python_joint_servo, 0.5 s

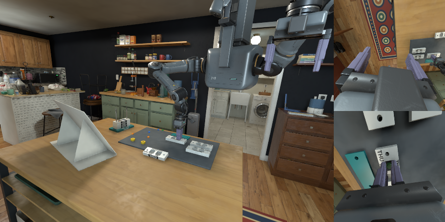R joints 83 30 -121 115 -60 -19 -116, 339 -142 40, 0 0 -100, 95 30 0, 14. L joints 141 32 -143 76 -84 45 116, 542 374 470, 0 0 -100, 0 -100 0, 94. Torso joints 776. Base. Camera 1086 425 432, -72 -66 -23, -68 73 5
right.servo_j([1.451, 0.521, -2.113, 1.998, -1.049, -0.334, -2.027])
right.gripper.move(0.014)
left.servo_j([2.467, 0.558, -2.492, 1.327, -1.457, 0.779, 2.031])
left.gripper.move(0.094)
torso.move(0.776)
base.move(0.000, 0.000, 0.000)

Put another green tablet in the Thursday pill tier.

right.servo_j([1.451, 0.524, -2.113, 1.999, -1.048, -0.334, -2.029])
right.gripper.move(0.053)
